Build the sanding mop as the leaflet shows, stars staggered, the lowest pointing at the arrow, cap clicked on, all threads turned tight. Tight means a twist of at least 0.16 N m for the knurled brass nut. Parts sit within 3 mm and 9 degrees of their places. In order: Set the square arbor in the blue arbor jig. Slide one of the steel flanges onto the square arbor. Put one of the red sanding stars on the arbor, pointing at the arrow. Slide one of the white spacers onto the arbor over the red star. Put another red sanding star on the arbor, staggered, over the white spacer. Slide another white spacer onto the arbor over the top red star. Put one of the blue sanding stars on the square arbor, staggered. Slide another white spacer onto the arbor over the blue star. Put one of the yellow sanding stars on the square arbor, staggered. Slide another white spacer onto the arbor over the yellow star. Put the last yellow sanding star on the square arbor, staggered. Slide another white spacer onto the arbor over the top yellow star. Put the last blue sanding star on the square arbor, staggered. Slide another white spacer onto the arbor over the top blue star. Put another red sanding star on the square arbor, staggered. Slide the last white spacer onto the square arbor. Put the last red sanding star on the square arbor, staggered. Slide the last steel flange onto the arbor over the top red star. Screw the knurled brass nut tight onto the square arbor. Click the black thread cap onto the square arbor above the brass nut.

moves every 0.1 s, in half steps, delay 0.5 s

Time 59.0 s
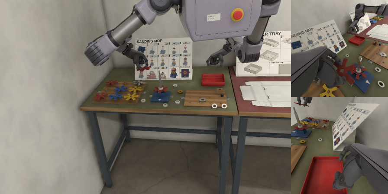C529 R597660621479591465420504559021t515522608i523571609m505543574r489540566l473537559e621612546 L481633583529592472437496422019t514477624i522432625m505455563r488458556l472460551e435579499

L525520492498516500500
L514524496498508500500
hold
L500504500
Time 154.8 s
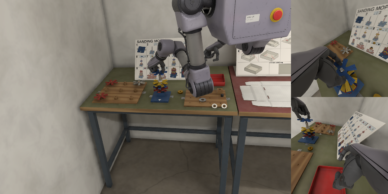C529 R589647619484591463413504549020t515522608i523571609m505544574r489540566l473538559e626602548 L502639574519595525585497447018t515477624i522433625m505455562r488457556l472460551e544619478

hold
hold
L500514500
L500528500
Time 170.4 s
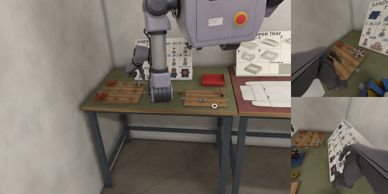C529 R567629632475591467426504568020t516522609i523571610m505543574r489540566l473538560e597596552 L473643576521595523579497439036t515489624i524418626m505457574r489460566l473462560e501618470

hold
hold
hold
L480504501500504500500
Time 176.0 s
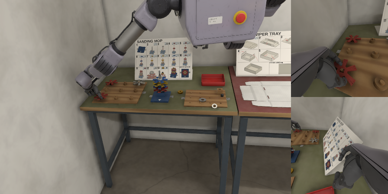C529 R575629635474591468429505570020t516522609i523571610m505543574r489540566l473538560e603595556 L404674583538591515545496411022t515481624i522431626m505457574r489460566l473462559e442591499

L572452495500500500500i499515496m500500497r500499497l500500498
L590450492
L604446492m500500497r500499498l500499498
L610444491
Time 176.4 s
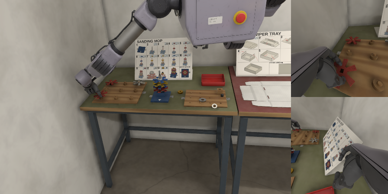C529 R575629635474591468429505570020t516522609i523571610m505543574r489540566l473538560e603595556 L404670583538591515545496411017t513477624i522434625m505457569r489460561l473462556e440590496

L614440493m500499498r500499498l500499498
L616438493
L620438490
L620442490m500499499r500499499l500499499
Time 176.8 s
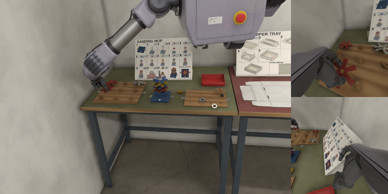C529 R575629635474591468429505570020t516522609i523571610m505543574r489540566l473538560e603595556 L420660581537592515545496411017t514478624i522434625m505456566r488459558l473462554e437584482

L620446490
L620448492
L622452492
L620460492
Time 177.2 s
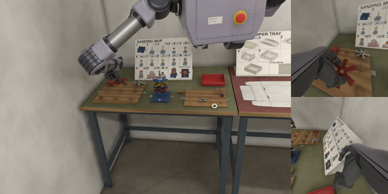C529 R575629635474591468429505570020t516522609i523571610m505543574r489540566l473538560e603595556 L443648580537592515545496411018t514478624i522434625m505456564r488458556l473461552e435578472

L616466493
L608472494
L596480494
L584490495
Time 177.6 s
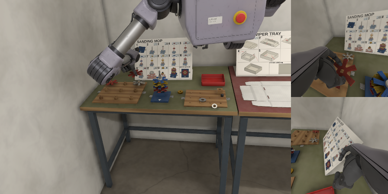C529 R575629635474591468429505570020t516522609i523571610m505543574r489540566l473538560e603595556 L468636577537592515545497411018t514478624i522434625m505455563r488457555l472460551e443587467

L560506495
L534522497
L514524498
L504514499
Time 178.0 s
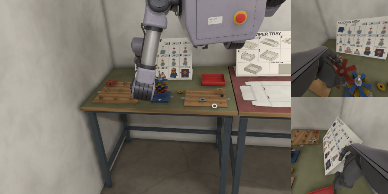C529 R575629635474591468429505570020t516522609i523571610m505543574r489540566l473538560e603595556 L490629576538591516545497411018t514478624i522434625m505455563r488457555l472460551e483613468

hold
hold
L500502502497500507500
L503504504496498511500
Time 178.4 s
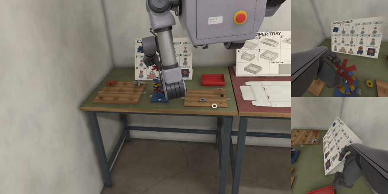C529 R575629635474591468429505570020t516522609i523571610m505543574r489540566l473538560e603595556 L501631575538591515545496411018t514478624i522434625m505455563r488457555l472460551e515617473

L505502505495498509500
L502502502t504485497
hold
hold
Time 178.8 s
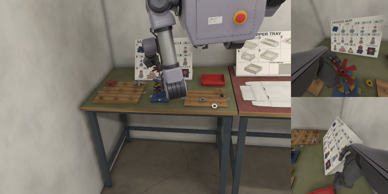C529 R575629635474591468429505570020t516522609i523571610m505543574r489540566l473538560e603595556 L501632575537592515545496411018t514478624i522434625m505455563r488457555l472460551e516616473

hold
hold
L496500503 B499499500
L491500505 B497496500
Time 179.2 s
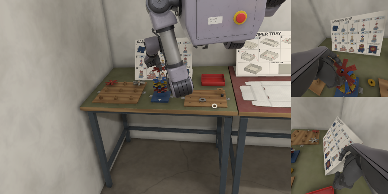C529 R575629636474591468429505570020t516522609i523571610m505543574r489540566l473538560e603595556 L502633575533594513546496411018t514478624i522434625m505455563r488457555l472460551e523616476

L485500508 B495493500
L481500509 B494490500
L479498511 B493489500
L476498514 B493488500
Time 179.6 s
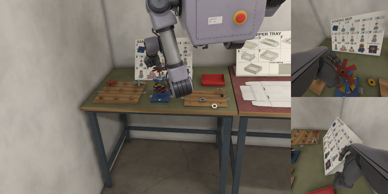C529 R575629635474591468429505570020t516522609i523571610m505543574r489540566l473538560e603595556 L502633575533594513546496411019t515478624i522434625m505455563r488457555l472460551e523616476

L476500514 B492488500
L476500514 B493488500
L479500511 B493490500
L481500511 B495491500
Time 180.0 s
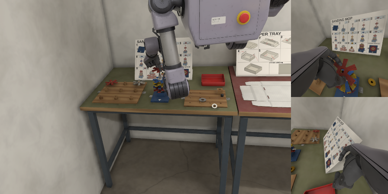C529 R578629634474591468429505570020t516522609i523571610m505543574r489540566l473538560e606595554 L501633575533594513546496411019t515478624i522434625m505455563r488457555l472460551e519617475

L489500506 B496494500
L493498505
hold
hold
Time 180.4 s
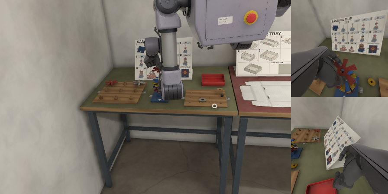C529 R583629631474591468429505570020t516522609i523571610m505543574r489540566l473538560e611595551 L501633575533594512546496411019t515478624i522434625m505455563r488457555l472460551e513618473

hold
hold
L502504502498500512500t502485497
L503508506493502523500
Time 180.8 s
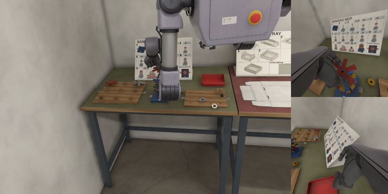C529 R585629629474591468429505570020t516522609i523571610m505543574r489540566l473538560e614595550 L502633575533594513546496411019t515478624i522434625m505455563r488457555l472460551e510618472

L507516505494502517500
L502524502
L497536496498500502500
L498540498
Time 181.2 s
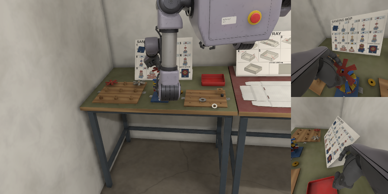C529 R585629629474591468429505570020t516522609i523571610m505543574r489540566l473538560e614595550 L501633575532594513546496411019t515478624i522434625m505455563r488457555l472460551e509618472

L502534502
L500522500
L500516500
L500514500
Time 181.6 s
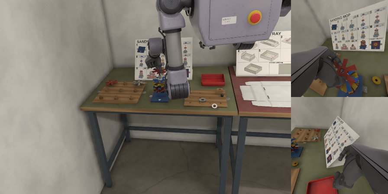C529 R585629630474591468429505570020t516522609i523571610m505543574r489540566l473538560e614595550 L501637575523597510545498411018t514478624i522434625m505455563r488457555l472460551e519619475

L500510500
hold
hold
hold
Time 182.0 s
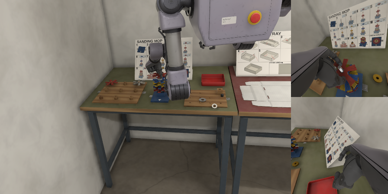C529 R585629629474591468429505570020t516522609i523571610m505543574r489540566l473538560e614595550 L501643575522597509545498411018t514478624i522434625m505455563r488457555l472460551e520618473

hold
hold
L500498502
hold
hold
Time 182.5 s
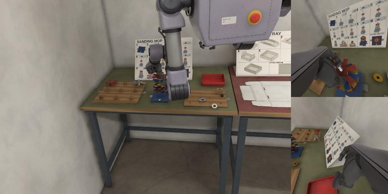C529 R585629629474591468429505570020t516522609i523571610m505543574r489540566l473538560e614595550 L501645576522597509545498411018t514478624i522434625m505455563r488457555l472460551e519618472

hold
L500510500
L500518500
L500516498
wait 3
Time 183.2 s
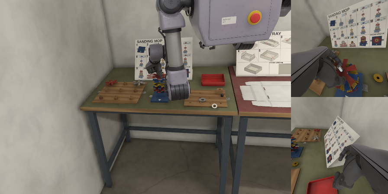C529 R585629629474591468429505570020t516522609i523571610m505543574r489540566l473538560e614595550 L501644576522597509545498411018t514478624i522434625m505455563r488457555l472460551e519618473

R507506483502498498500 L500498500t501492499i499507498
R517516463503496495500 Lt500501500i500501500
R528530433507494491500 L500498500i500499500
R537538411510492488500
R541542397512490488500 Lt500501500i500499500
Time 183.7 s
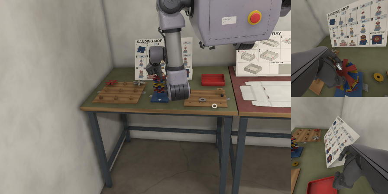C529 R585629629474591468429505570020t516522609i523571610m505543574r489540566l473538560e614595550 L501647576522597509545498411018t514478624i522434625m505455563r488457555l472460551e519618472

R544544392510490488500 L500498498i500498500
R546546392510490486500 L498488498t500505500i500494500m500500501r500500501
R548548390512490486500 L491478497t501510500i501488500m500501505r500502505l500501504
R546546390512490486500 L470474490t501514500i501485500m500500506r500501505
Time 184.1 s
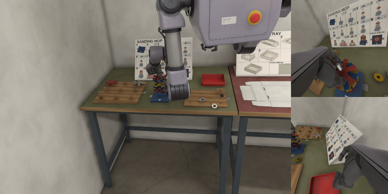C529 R588632623478593470428505569020t516522609i523571610m505543574r489540566l473538560e614601543 L501647576522597509545498411021t514479624i522433626m505455563r488457555l472460551e519618472

R546546388512490486500 L449474483t501509500i501491500m500500506r500501505l500501505
R544548388512488488500 L442478480t500502500i500497500m500500505r500501505l500501504
R546548390512488488500 L453482483t500497500i500501500m500501504r500501505l500501504
R550546391512490488500 L474490492m500501504r500501504
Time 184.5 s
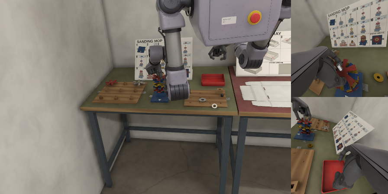C529 R598641601489597478424506565020t516522609i523571610m505543574r489540566l473538560e615613521 L501646576522597509545498411023t514480624i523430626m505455563r488457555l472460551e519618472

R550546389514490488500
R547544394514490488500 Ll500500501
R544542402512492488500
R531532426509494493500
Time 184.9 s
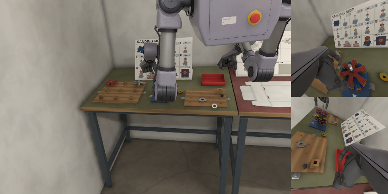C529 R607651579499599487420507560020t516522609i523571610m505543574r489540566l473538560e618619496 L493641573522597509545498411041t515492624i524417626m505455570r489459562l473462556e503616468

R520522448507496495500
R510512474504498497500
hold
hold
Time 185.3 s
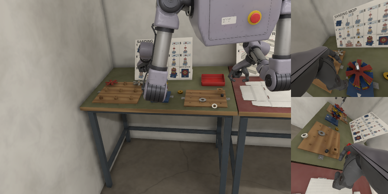C529 R618660557508600498417508555020t516522609i523571610m505543574r489540566l473538560e626616468 L490639572523597509545498411037t515489624i524418626m505456574r489460566l473462559e495614466

hold
L500500500 B500501501
B496504509
R500500500 B488511523
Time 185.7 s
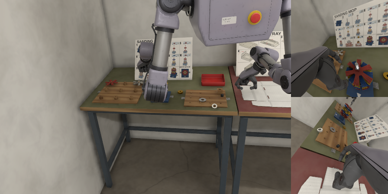C529 R623665545512599503415509553020t516522609i523571610m505543574r489540566l473538560e631611454 L490640572522597509545498411037t515489624i524418626m505456574r489460566l473462559e495614466

B478519541
B470526556
B465530566
B462532571
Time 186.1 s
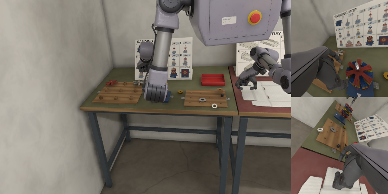C529 R623665545512599503415509552020t516522609i523571610m505543574r489540566l473538560e631611454 L490639572522597509545498411037t515489624i524418626m505456574r489460566l473462559e495614466

B462532571
B465530567
B469526560
B476521546
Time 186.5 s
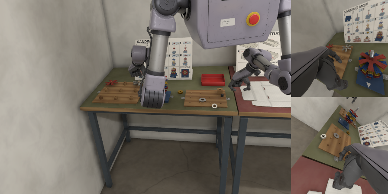C529 R610665542512599504410509544020t516522609i523571610m505543574r489540566l473538560e627611452 L474639555521597511554498416037t515489624i524418626m505456574r489460566l473462560e491614451

B485514529
B494505512
hold
hold
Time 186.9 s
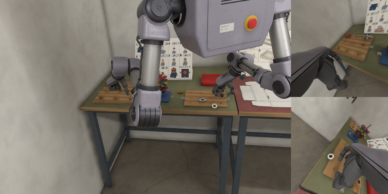C529 R585665532511599506404509525020t516522609i523571610m505543574r489540566l473538560e620611448 L449639518519597516570498428037t515489624i524418626m505456574r489460566l473462560e486614419

hold
hold
hold
hold
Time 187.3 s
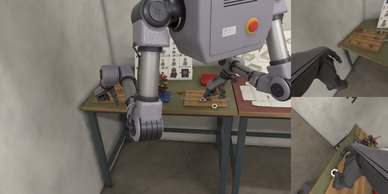C529 R573666525510599507402509516020t516522609i523571610m505543574r489540566l473538560e617611445 L440639498517597517576498435037t515489624i524418626m505456574r489460566l473462560e486614403

hold
R500502500500498500500
R500506500500492498500
R500514498500484498500
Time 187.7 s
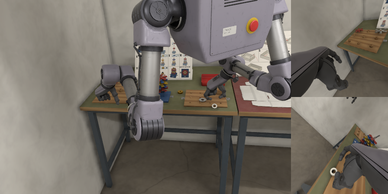C529 R574665526510599507402509516020t516522609i523571610m505543574r489540566l473538560e617611445 L441639499517597517576498435037t515489624i524418626m505456574r489460566l473462560e487614404

R501522496499474496500
R501530496500468494500
R501532504499472496500
R500536510500482498500
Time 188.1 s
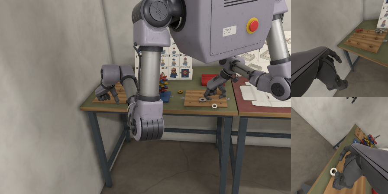C529 R574666526510599508402509515020t516522609i523571610m505543574r489540566l473538560e617611445 L441639499517597517576498435037t515489624i524418626m505456574r489460566l473462560e487614404

R502540517500492498500
R501540521
R501532519
R500522515
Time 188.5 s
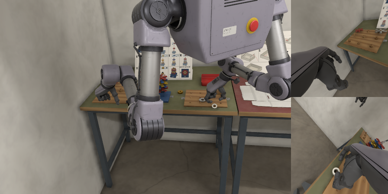C529 R574670526512599509401512499020t516522609i523571610m505543574r489540566l473538560e617612448 L441639499517597517576498435037t515489624i524418626m505456574r489460566l473462560e487614404

R501512504
hold
R500500500
hold
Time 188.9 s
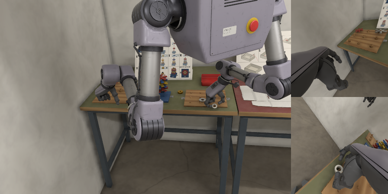C529 R574678528512599510401513491020t516522609i523571610m505543574r489540566l473538560e616614454 L441639499517597517576498435037t515489624i524418626m505456574r489460566l473462559e487614404

Rt500501500i500498500
Rt500505500i500495500
hold
Ri500495500
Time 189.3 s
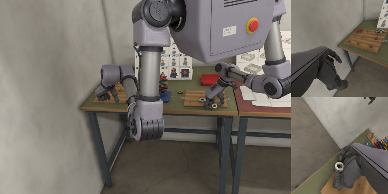C529 R575681530512599510401513491020t516522609i523571610m505543574r489540566l473538560e616615456 L441639499517597517576498435037t515489624i524418626m505456574r489460566l473462560e487614404

Ri500495500
Ri500495500
Rt500499499i500498499
Rt501505497i500494496m500500497r500500498l500500498
Rt501511495i499490494r500500497
Rt501512495i499490494m500500497l500500497
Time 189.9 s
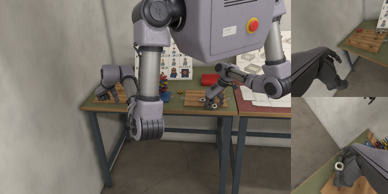C529 R575681530512599510401513491013t516526609i523566610m505543574r489540566l473538560e616615456 L441639499517597517576498435037t515489624i524418626m505456574r489460566l473462560e487614404

R500498500t501513496i499488495m500500497r500500497
R500488494m500500497r500500497l500500498
R497476489m500500497l500500498
R488466497496502501500t503513496m500500497r500500497l500500498
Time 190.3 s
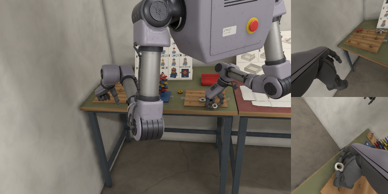C529 R575681530512599510401513491012t516526608i522563609m505543574r489540565l473538559e616615456 L441639499517597517576498435037t515489624i524418626m505456574r489460566l473462560e487614404

R478460515494502500500
R458448543489504501500m500500497r500501497l500501498
R443442562485506500500
R433438572483508502500
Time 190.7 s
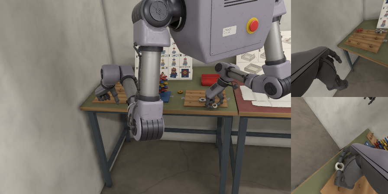C529 R575680530512599510401513491010t514527608i522562609m505543569r489540561l473538556e616615455 L441639499517597517576498435037t515489624i524418626m505456574r489460566l473462560e487614404

R428436575483508502500m500501498r500501499l500501498
R424438572483508502500
R420438571483510502500
R415440569483510502500
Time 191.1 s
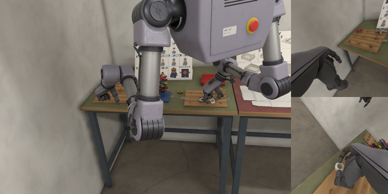C529 R570671533512599506401512492010t514528608i522562609m505543566r488540558l473538554e612616459 L441640499517597517576498435037t515489624i524418626m505456574r489460566l473462559e487614404

R411440566481510503500
R408442562481508503500
R409446560483508504500
R404448554483510504500
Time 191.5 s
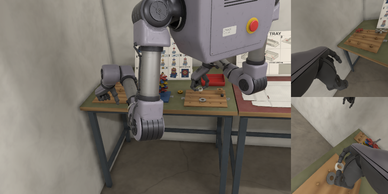C529 R555659547511599494401510496010t514528608i522562609m505544563r488542556l472539552e596619478 L441639499517597517576498435037t515489624i524418626m505456574r489460566l473462560e487615404

R403452550482510506500
R400454547484510506500
R403460542486510505500
R416468532486510505500
